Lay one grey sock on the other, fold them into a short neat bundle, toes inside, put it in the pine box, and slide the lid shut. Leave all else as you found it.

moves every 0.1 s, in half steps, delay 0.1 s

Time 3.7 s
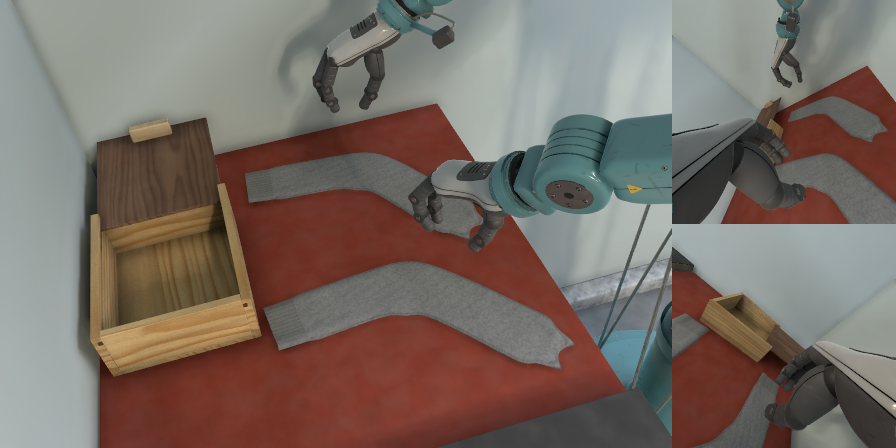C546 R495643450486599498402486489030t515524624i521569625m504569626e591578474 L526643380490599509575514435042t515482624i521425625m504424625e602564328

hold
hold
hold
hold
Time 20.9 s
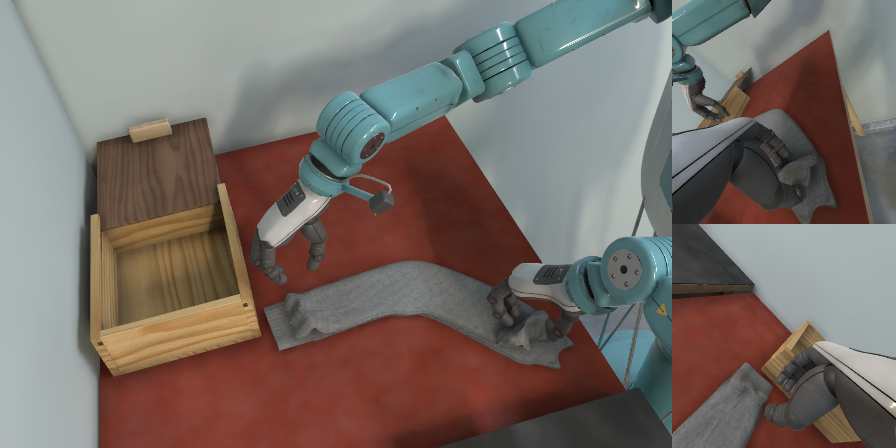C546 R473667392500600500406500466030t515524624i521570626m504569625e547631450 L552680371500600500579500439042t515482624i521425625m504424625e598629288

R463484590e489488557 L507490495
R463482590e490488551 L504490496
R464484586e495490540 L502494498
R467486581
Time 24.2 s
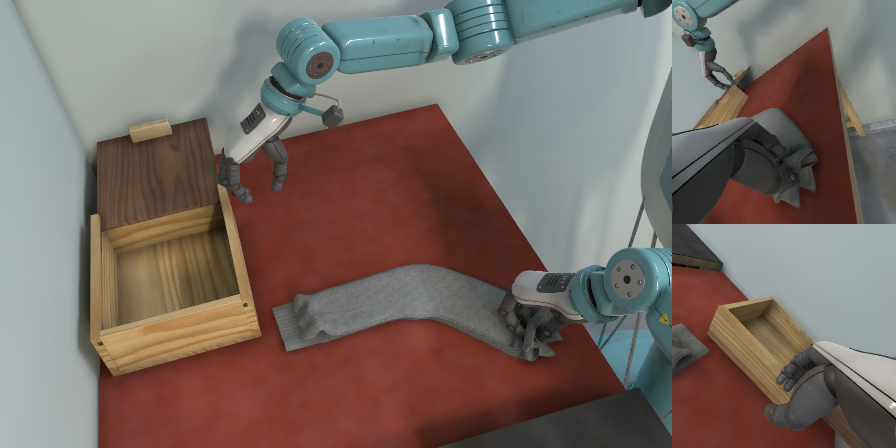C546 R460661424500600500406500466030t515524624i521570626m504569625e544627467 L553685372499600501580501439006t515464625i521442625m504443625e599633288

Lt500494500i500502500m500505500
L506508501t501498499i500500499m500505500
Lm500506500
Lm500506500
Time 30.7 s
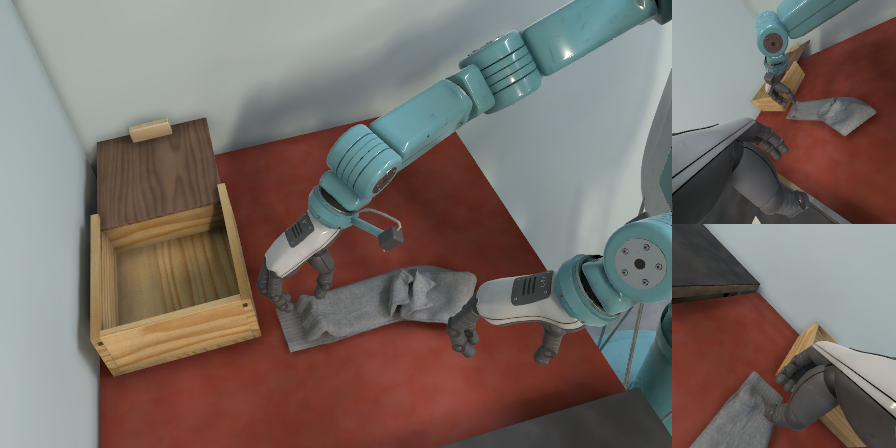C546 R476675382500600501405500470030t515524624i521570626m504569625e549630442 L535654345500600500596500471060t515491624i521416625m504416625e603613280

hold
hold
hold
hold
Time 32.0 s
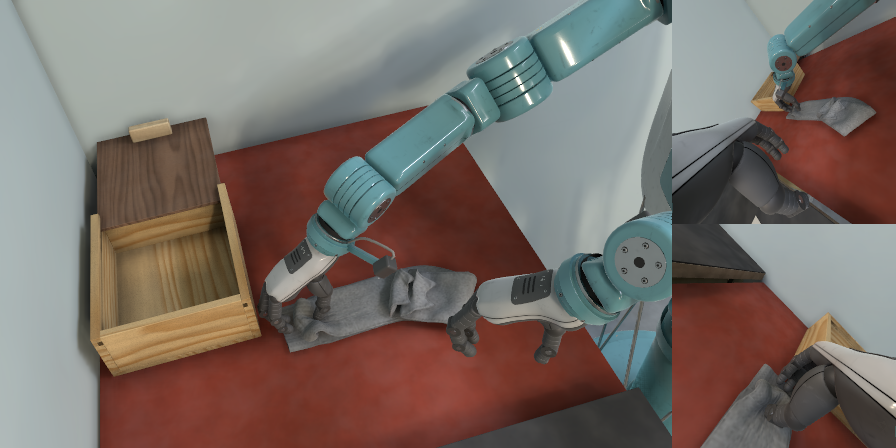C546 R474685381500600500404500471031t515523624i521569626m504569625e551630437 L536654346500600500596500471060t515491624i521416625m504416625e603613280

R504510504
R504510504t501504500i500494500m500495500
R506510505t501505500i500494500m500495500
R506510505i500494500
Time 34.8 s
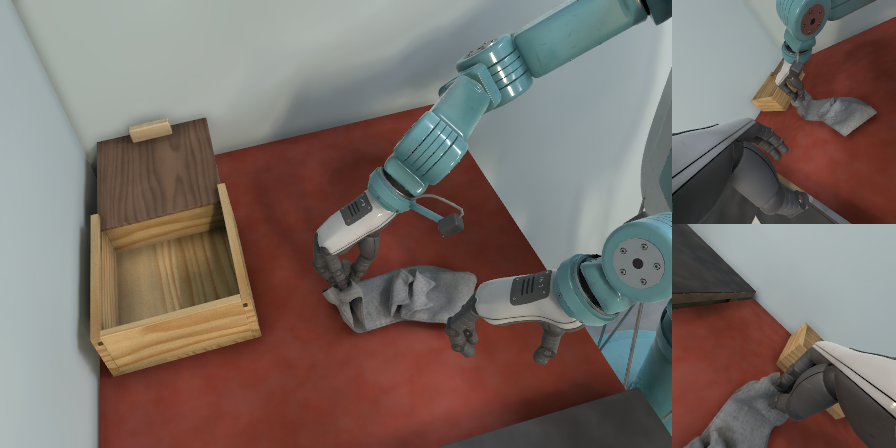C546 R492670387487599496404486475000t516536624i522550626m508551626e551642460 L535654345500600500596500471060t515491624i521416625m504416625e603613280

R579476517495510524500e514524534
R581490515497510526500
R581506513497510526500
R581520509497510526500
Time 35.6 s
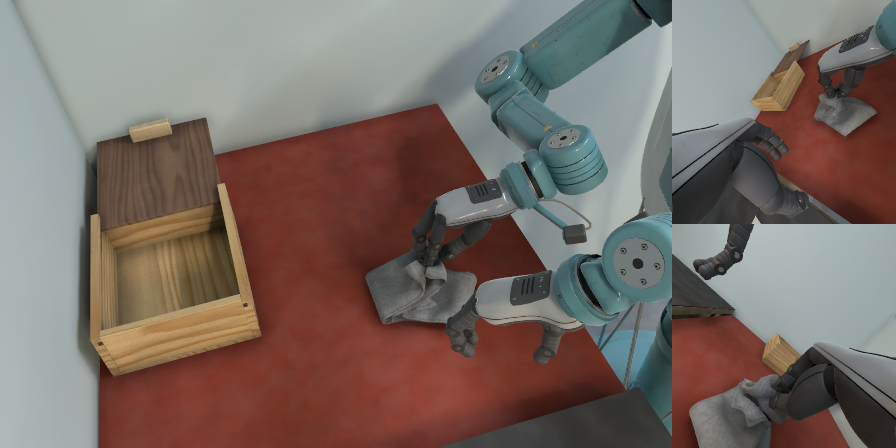C546 R522670393452588494413452489000t515536624i522550626m508551626e562657470 L535654345500600500596500471060t515491624i521416625m504416625e603613280

R532522502499504508500t503524490i498485493m497494496
R520508500t501505497i499503499m496507499
R514502502t500492500i500515500m498514500
R512502501t501488501i503517500m499514500
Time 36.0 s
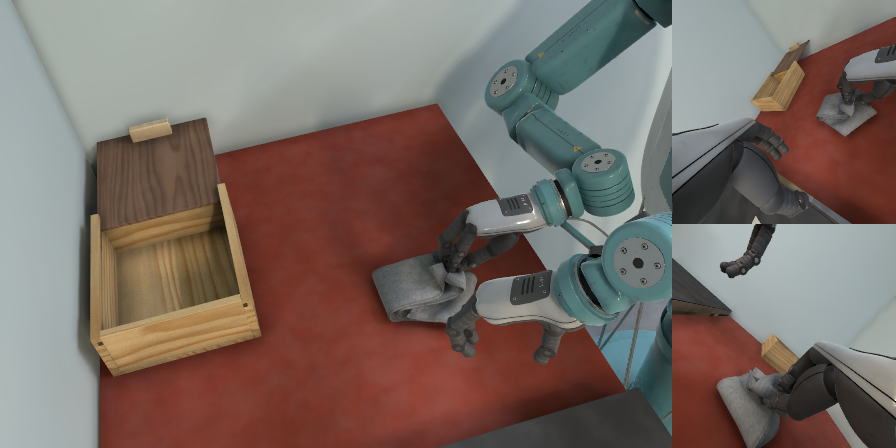C546 R529675393446584494416446492000t514537624i518552626m505552625e566661470 L535654345500600500596500471060t515491624i521416625m504416625e603613280

R512500501t500486501i502516499m500512500
R510500501t500494501i501507500m499505500
R506500501t500499500i500501500
Ri500498500
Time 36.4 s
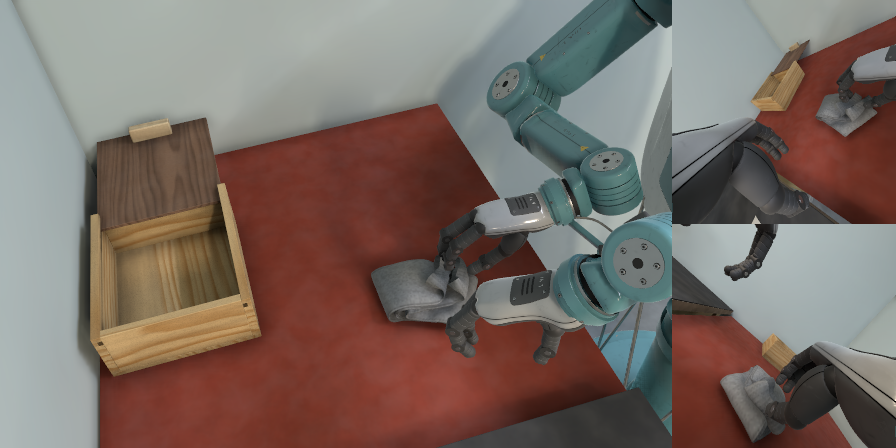C546 R532675393446584494416446492028t515525624i521569625m504567625e567661469 L535654345500600500596500471060t515491624i521416625m504416625e603613280

hold
Ri500499500
hold
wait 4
R506490501501496492500t500496500i500504500m500504500
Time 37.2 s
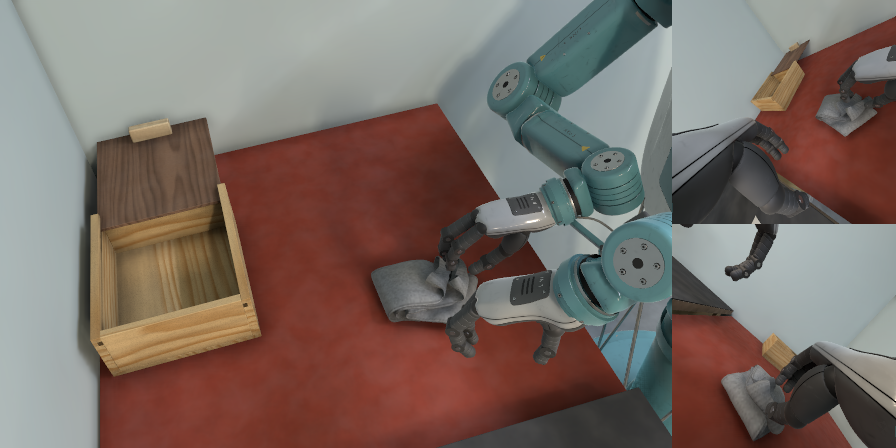C546 R532675393446584494416446492026t515526624i521567625m504568625e567661469 L535654345500600500596500471060t515491624i521416625m504416625e603613280

R512480501502492484500t500490500i500510500m500510500
R510472501505486476500t500485500i500515500m500515500
R506470501505480474500t500482500i500517500m500517500
R498468500507474477500t500481500i500518500m500518500
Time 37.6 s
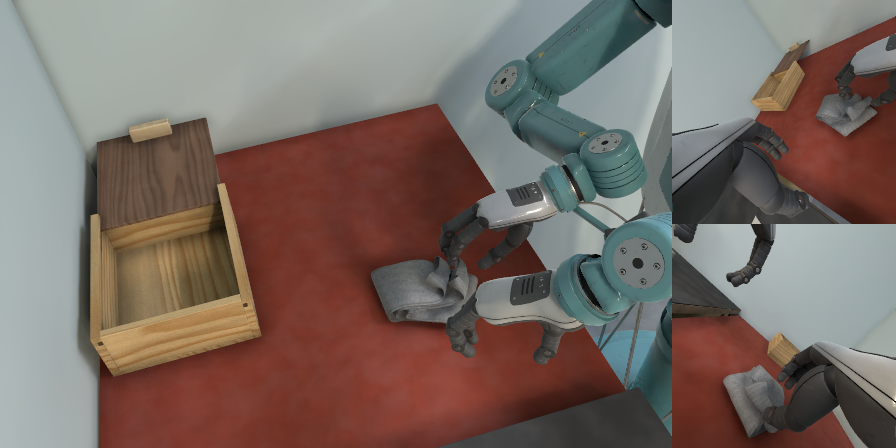C546 R534672393456589493412455486043t515518625i521576625m504576625e565660470 L535654345500600500596500471060t515491624i521416625m504416625e603613280

R492470499506470481500t500481500i500516500m500518500e473468523
R488470499506470483500t501483499i500514500m500518500
R488472501506468483500t500487498i500510499m500513499
R486480500506466485500i500508498
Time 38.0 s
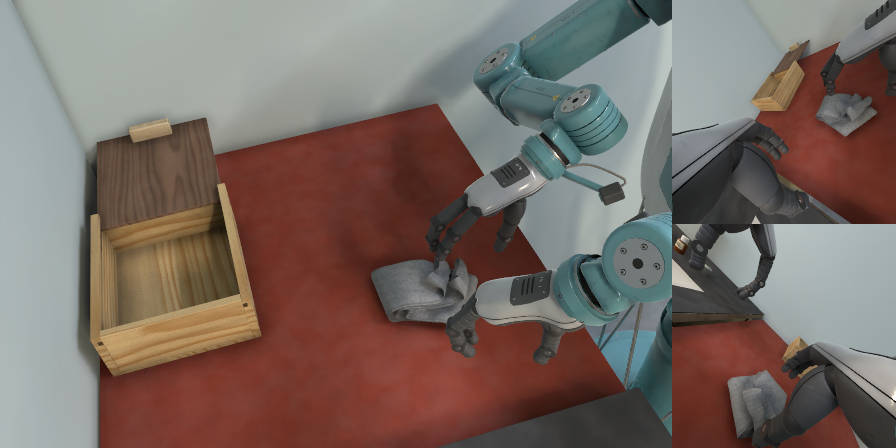C546 R534665393471595490411470466089t515495625i521598626m504599626e560654474 L535654345500600500596500471060t515491624i521416625m504416625e603613280

R484488498505466489500t500497499m500503500
R482494496507466493500
R482500498507464495500
R482504498507464495500
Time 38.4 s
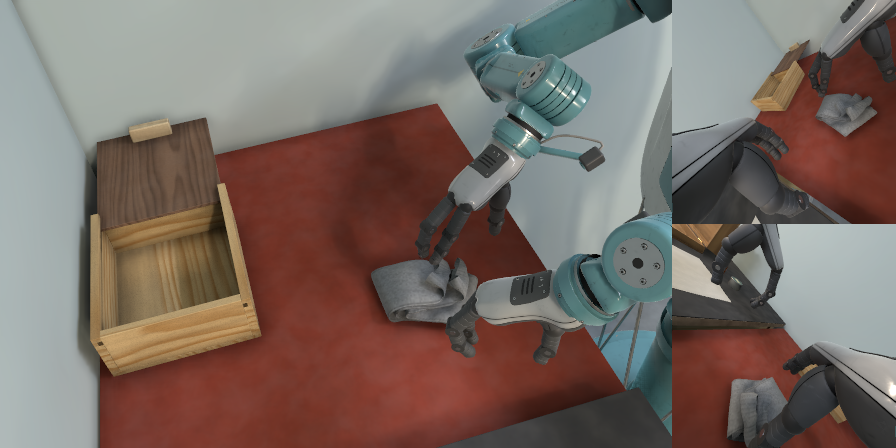C546 R531662393482598489420479444096t515488623i521602626m504607625e557649480 L535654345500600500596500471060t515491624i521416625m504416625e603613280

R482504498507464495500
R482504496507464495500
R482504496507464495500
R482502496506464497500
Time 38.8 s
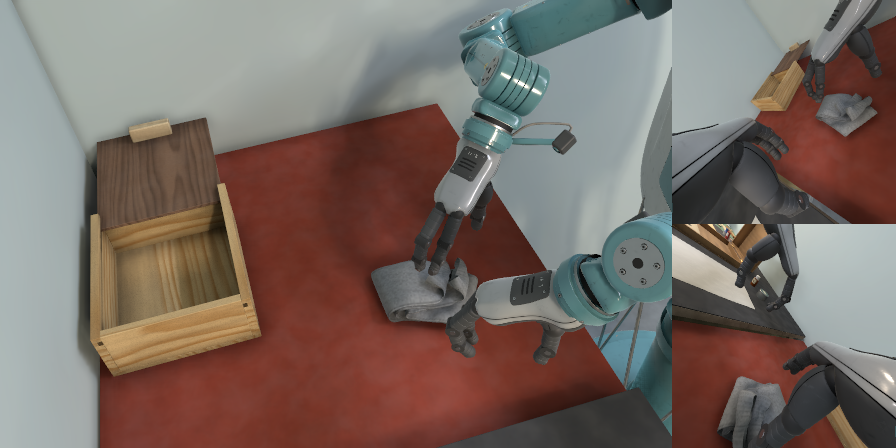C546 R527663392489599491437486423096t515488623i521602626m504607625e555644484 L535654345500600500596500471060t515491624i521416625m504416625e603613280

R482504498506464497500
R482504498507464495500
R482504498507464495500
R482504496506464497500
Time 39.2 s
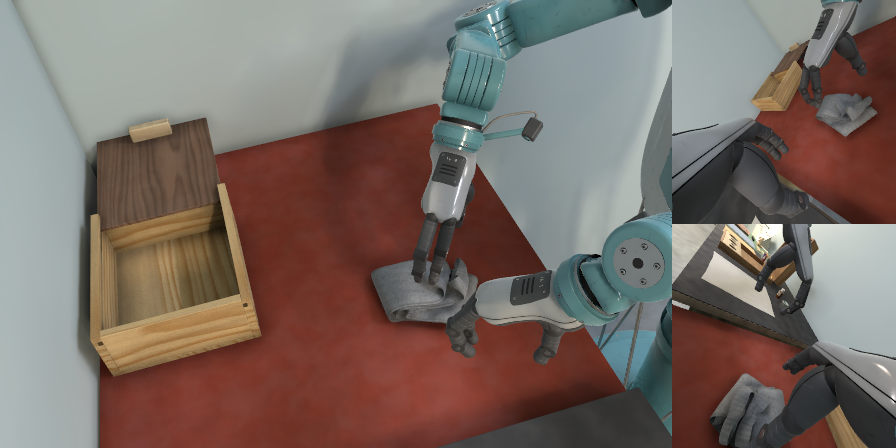C546 R524664392494600493459492409096t515488623i521602626m504607625e552639484 L535654345500600500596500471060t515491624i521416625m504416625e603613280

R482504496506464497500
R482504496506466497500
R482504496506468497500
R486504496506472497500
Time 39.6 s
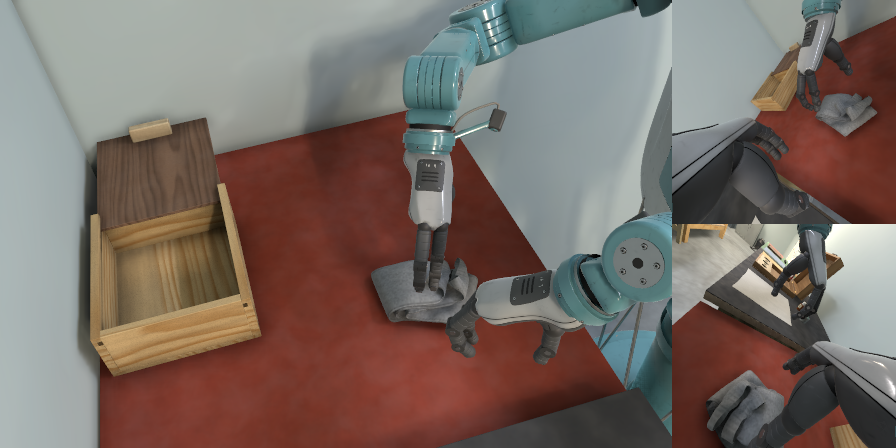C546 R520665391498600497484497401096t515488623i521602625m504607625e550636480 L535654345500600500596500471060t515491624i521416625m504416625e603613280

R490502497504480498500
R496500500502490498500
R498500500500496500500
hold
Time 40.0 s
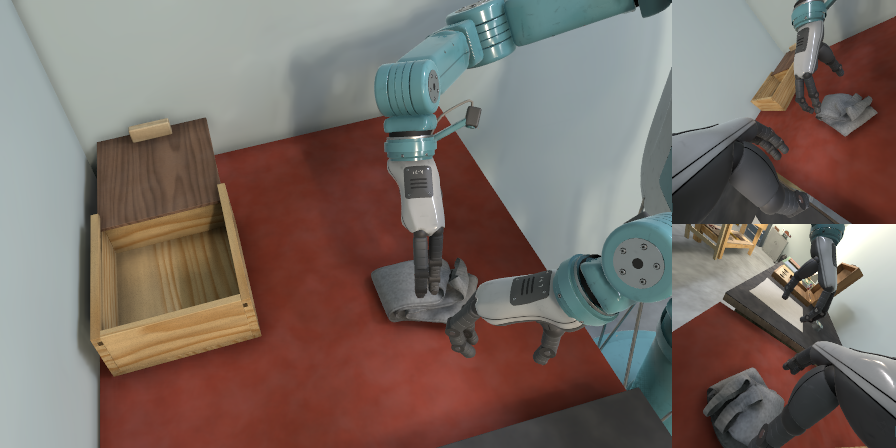C546 R518665391501600500499500400096t515488623i521602625m504607625e548634476 L535654345500600500596500471060t515491624i521416625m504416625e603613280

R500500500
hold
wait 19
R497518506e501500506
R495534509
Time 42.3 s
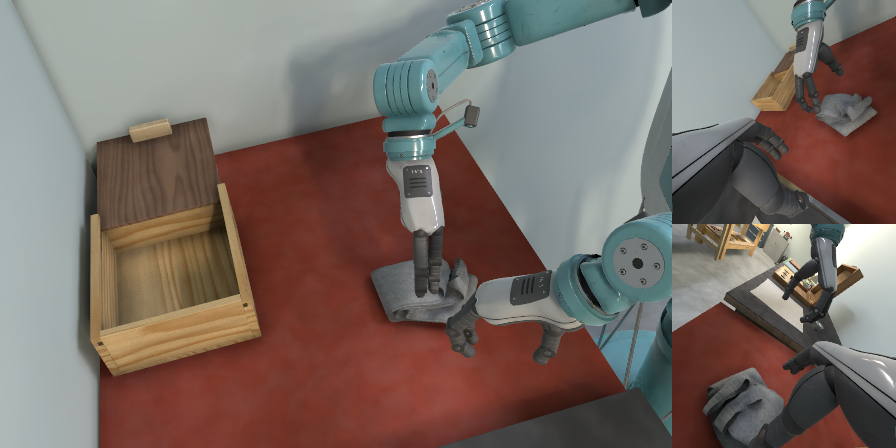C546 R518665391500600500500500400096t515488623i521602625m504607625e548634476 L535654345500600500596500471060t515491624i521416625m504416625e603613280

R495544509
R497548506
R498550502
R500550500
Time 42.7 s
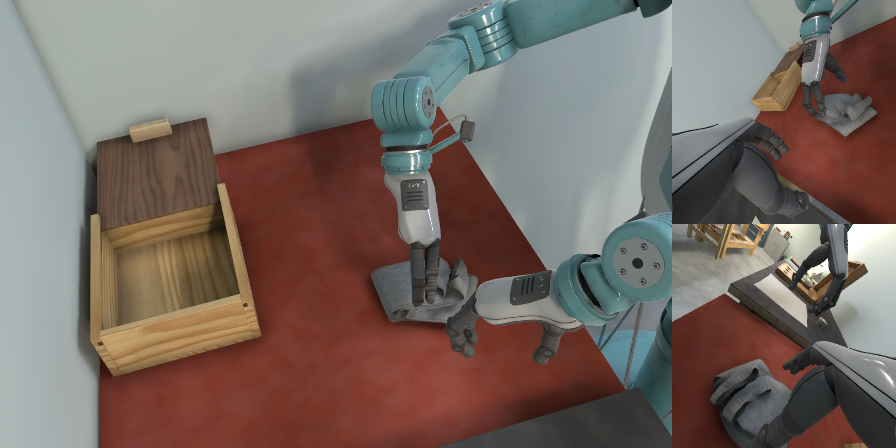C546 R517674392500600500500500400096t515488623i521602625m504607625e549637477 L535654345500600500596500471060t515491624i521416625m504416625e603613280

R500546500
R500538500
R500522500
hold
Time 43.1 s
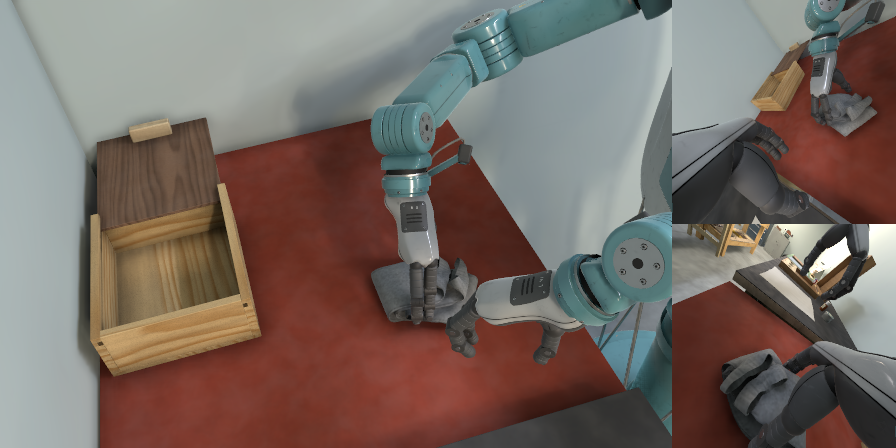C546 R517683392500600500500500400096t515488623i521602625m504607625e551641477 L535654345500600500596500471060t515491624i521416625m504416625e603613280

hold
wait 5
R500502500
R500508500502502500500t500503501i500502500m501499500
R500508500t500511502i500496500m501494500
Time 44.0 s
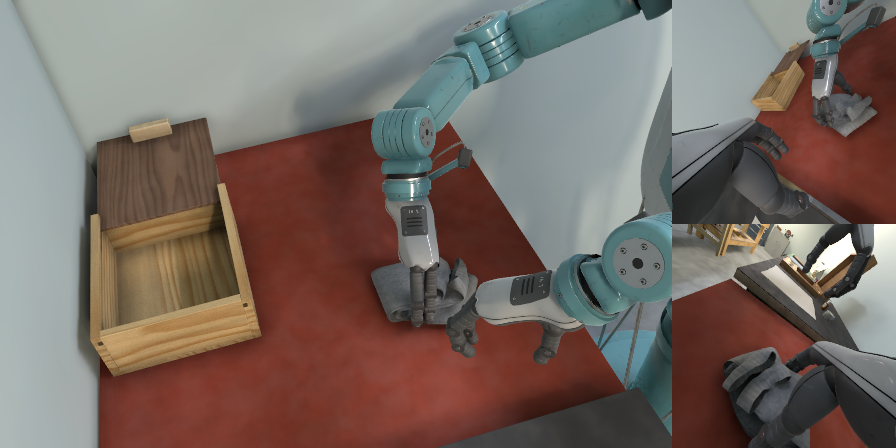C546 R517684392500600500499500400096t515488623i521602625m504607625e552641477 L535654345500600500596500471060t515491624i521416625m504416625e603613280

Rt500516501i500490500m500488500
Ri500488500m500488500
Rt500510500i500489500m500488500
R498502500i500490500m500488500
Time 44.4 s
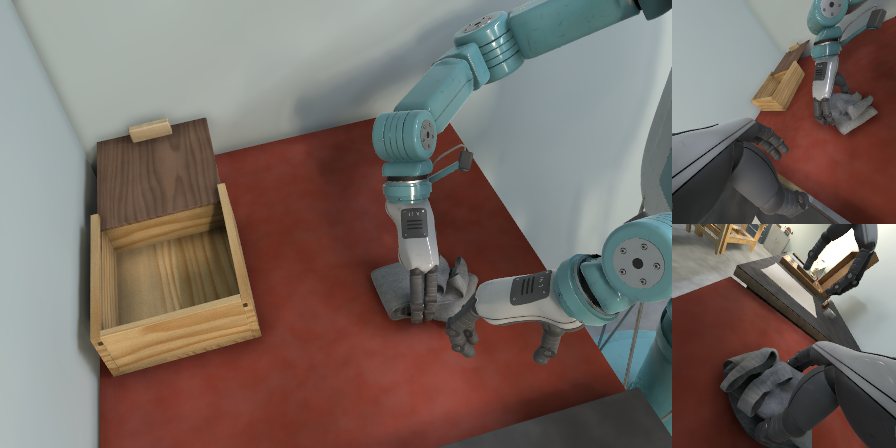C546 R517685392500600501499501400075t515503624i521592626m504595625e552642476 L535654345500600500596500471060t515491624i521416625m504416625e603613280

R498504500t500506500i500496500m500490500
R500504500i500496500m500495500
Rt500507500i500496500
R500504500t501520498i500487499m500495499
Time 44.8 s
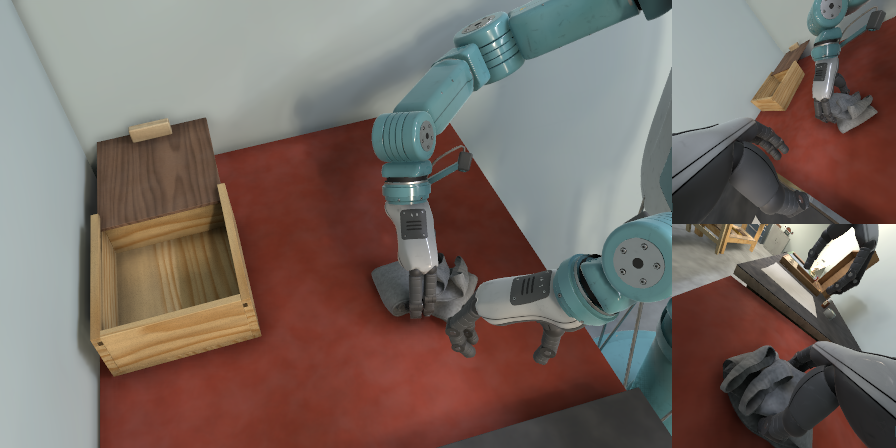C546 R517686392500600501499501400062t515508624i521585626m504585625e552642476 L535654345500600500596500471060t515491624i521416625m504416625e603613280

Rt502531495i499480497m500490498
Rt501524496i499485498
Rt501512498i500491499m500491499
Rt500501500m500494500
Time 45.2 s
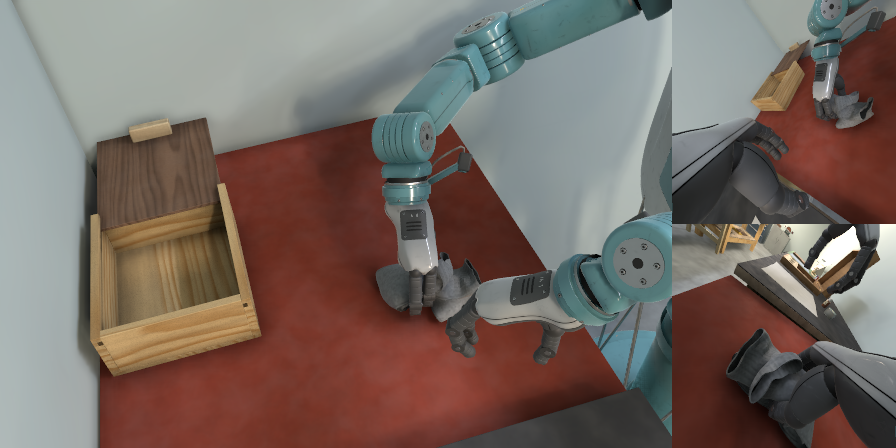C546 R517686392500600501499501400024t516532621i520568624m504576624e552642476 L535654345500600500596500471060t515491624i521416625m504416625e603613280

Rt500497502i500499501m500496501
Rt500496502m500497501
Rt500496502
Ri500499500m500498500
Rm500498500
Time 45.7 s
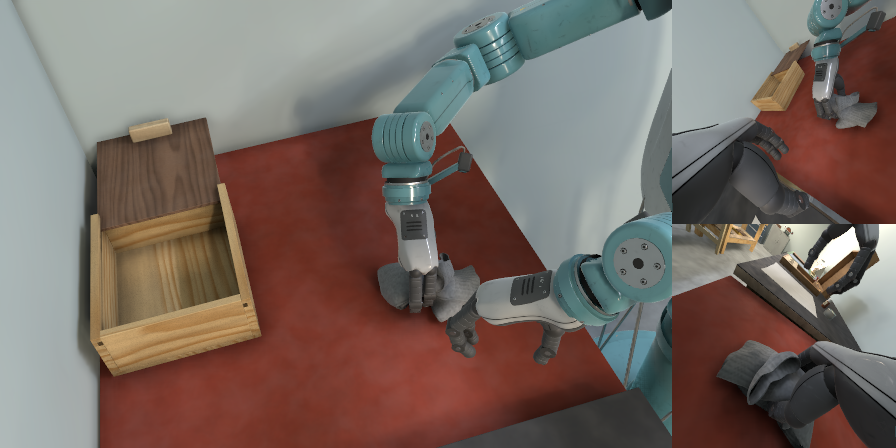C546 R517686392500600501499501400025t516529623i521568625m504570625e552642476 L535654345500600500596500471060t515491624i521416625m504416625e603613280

Rt500498500
hold
Rt500497500
hold
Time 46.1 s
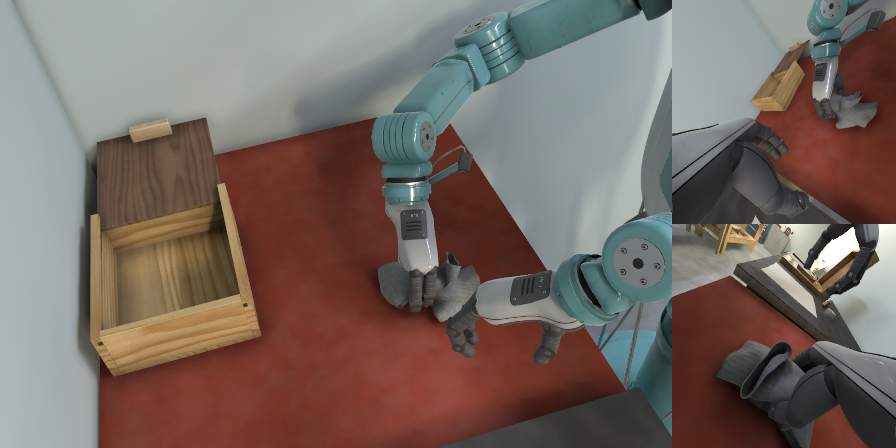C546 R517686392500600501499501400025t516528623i521568625m504569625e552642476 L535654345500600500596500471060t515491624i521416625m504416625e603613280

Rt500498501
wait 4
Rt500498500
hold
R498500502
R500478502498504500500
R498450500498510502500
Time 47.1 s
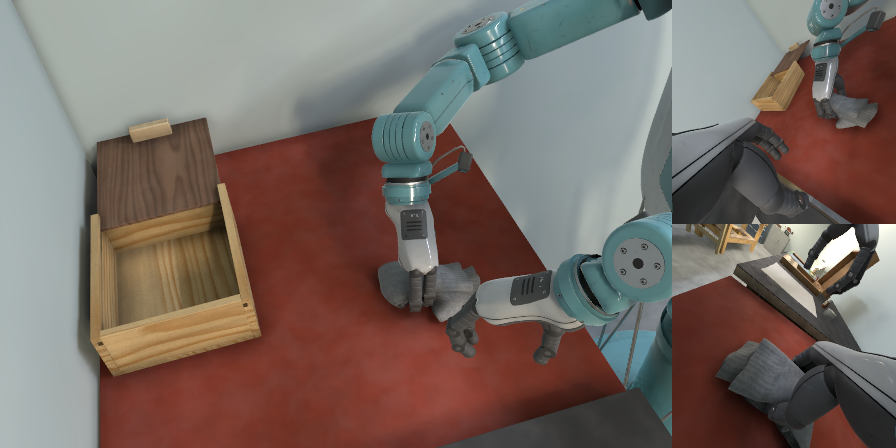C546 R517686392500600501499501400027t515526624i521568625m504569625e552642476 L535654345500600500596500471060t515491624i521416625m504416625e603613280

R496426500498516502500
R492420497500522500500
R485432490500528500500
R480448486500532500500
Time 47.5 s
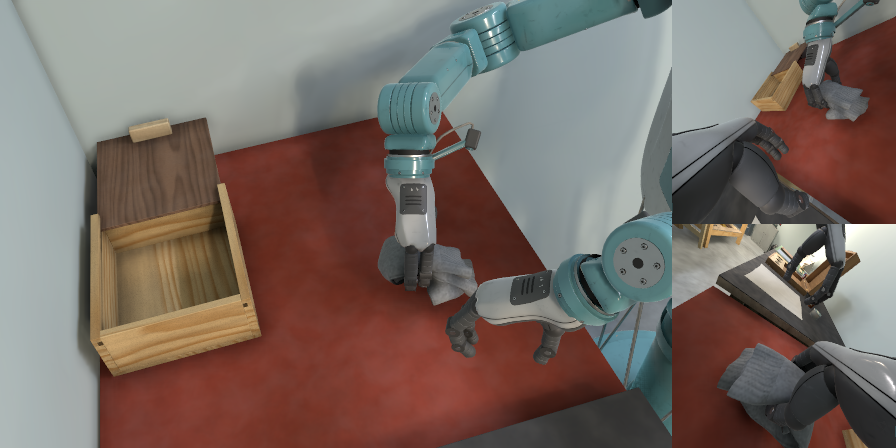C546 R516672392499600500488500401028t515525624i521567625m504569625e550637478 L535654346500600500596500471060t515491624i521416625m504416625e603613280

R476458485500534500500
R475462487500534500500
R475462487500534500500
R478462485500532500500
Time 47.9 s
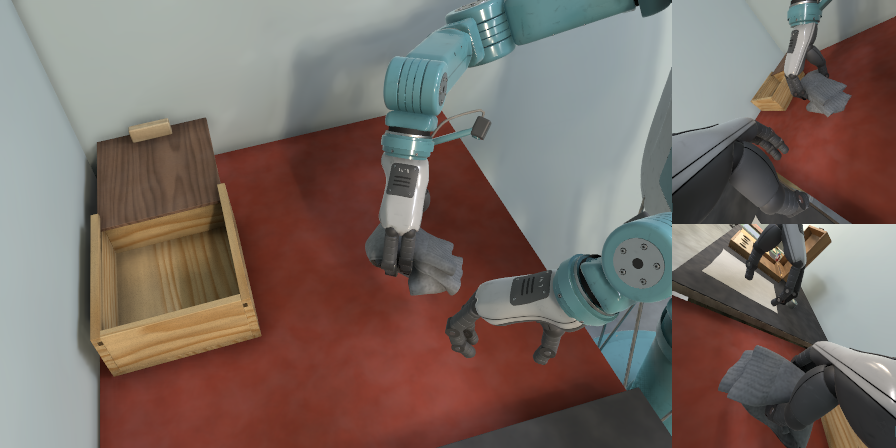C546 R511663389499600500464500407028t515525624i521567625m504569625e547633475 L535654345500600500596500471060t515491624i521416625m504416625e603613280

R476462485500532500500
R478466485500532500500
R481470488500528502500
R487476492500520502500
